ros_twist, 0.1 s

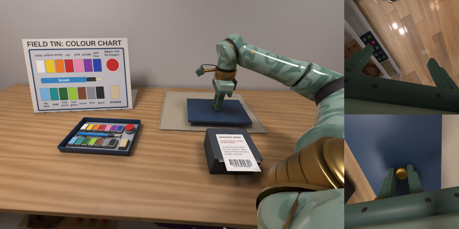R 414 -524 54, 1 0 -100, 65 -76 1, 23. L 337 308 106, -2 0 -100, 0 100 0, 110. Base. Head -46 37. Camera 221 -63 368, 55 -57 -61, -72 -69 0

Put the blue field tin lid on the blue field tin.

right_twist: {linear: {x: 0.102, y: 0.140, z: 0.065}, angular: {x: 0.00, y: 0.00, z: 0.00}}
right_gripper: {position: 0.000}
left_twist: {linear: {x: 0.000, y: 0.000, z: 0.000}, angular: {x: 0.00, y: 0.00, z: 0.00}}
left_gripper: {position: 0.110}
cmd_vel: {linear: {x: 0.000, y: 0.000}, angular: {z: 0.00}}
head: {pan: 0.00, tilt: 0.00}
